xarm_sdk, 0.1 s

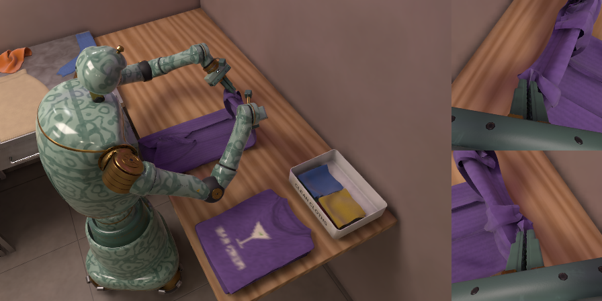R 647 -84 944, 43 51 -74, 90 -30 32, 3. L 649 120 943, 45 -50 -74, -89 -33 -32, 3. Base. Camera 109 -978 1984, 26 59 -77, 89 -45 -3
right.set_servo_cartesian([647.0, -84.0, 943.5, 156.7, -36.1, 85.8])
right.set_gripper_position(25)
left.set_servo_cartesian([648.7, 119.6, 942.8, -156.7, -36.6, -84.0])
left.set_gripper_position(27)
base.move(0.0, 0.0, 0.0)

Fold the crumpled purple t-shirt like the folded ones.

right.set_servo_cartesian([618.7, -84.0, 954.3, 153.6, -33.9, 95.0])
right.set_gripper_position(1)
left.set_servo_cartesian([621.0, 121.8, 953.9, -153.6, -34.2, -93.2])
left.set_gripper_position(4)
base.move(0.1, 0.2, 0.0)
